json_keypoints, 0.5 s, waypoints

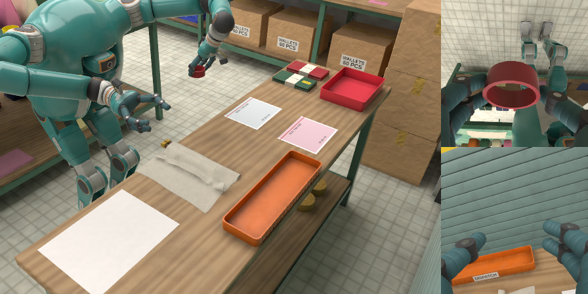R 633 -214 285, 100 2 0, 2 -97 -22, 65, tips 0 -42 146, 12 40 147, -12 40 147. L 442 204 205, -49 0 -87, 0 -100 0, 53, tips 0 33 145, 12 -37 146, -12 -36 147. Base. Camera 1300 -854 867, -46 66 -60, 81 59 3
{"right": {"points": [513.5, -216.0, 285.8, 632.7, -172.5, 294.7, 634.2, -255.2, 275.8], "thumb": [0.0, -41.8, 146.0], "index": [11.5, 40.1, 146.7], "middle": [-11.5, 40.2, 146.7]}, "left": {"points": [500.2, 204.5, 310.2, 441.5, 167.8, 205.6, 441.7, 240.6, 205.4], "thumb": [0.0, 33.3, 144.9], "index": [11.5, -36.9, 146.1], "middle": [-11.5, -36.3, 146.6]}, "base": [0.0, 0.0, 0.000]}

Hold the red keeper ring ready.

{"right": {"points": [513.0, -216.7, 330.2, 632.0, -172.4, 340.0, 633.9, -255.6, 321.1], "thumb": [0.0, -42.0, 146.0], "index": [11.5, 40.4, 146.7], "middle": [-11.5, 40.5, 146.8]}, "left": {"points": [499.0, 204.3, 356.0, 441.3, 174.9, 250.9, 441.5, 233.0, 250.6], "thumb": [0.0, -0.5, 133.0], "index": [11.5, -10.3, 140.1], "middle": [-11.5, -4.4, 137.6]}, "base": [0.2, 0.0, 0.000]}
